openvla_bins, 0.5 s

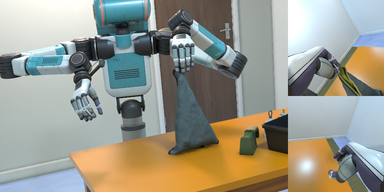R -170 61 1455, 51 86 0, -38 22 -90, 40, tips 15 20 122, 21 75 123, 4 75 123, -12 76 120, -28 77 107. L 122 -89 1410, 7 99 -8, 10 7 99, 0, tips 15 -42 122, 22 -53 121, 4 -49 124, -12 -48 120, -28 -50 106. Camera 507, -10 -98 -20

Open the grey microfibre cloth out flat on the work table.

125 143 126 119 154 108 111 128 128 128 128 128 128 128 128 128 128 128 128 128 128 128 72 141 66 121 68 115 0 128 128 128 128 128 128 128 128 128 128 128 128 128 128 128
